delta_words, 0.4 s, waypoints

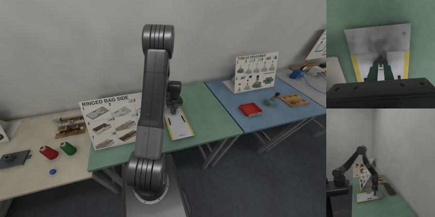R 75 694 614, 0 100 0, 97 0 24, 14. Base. Head -14 47. Camera 721, 0 73 68, 100 0 0

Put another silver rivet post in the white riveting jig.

R left 6 up 33 away 5 tipaway 0 B500500500 E500500
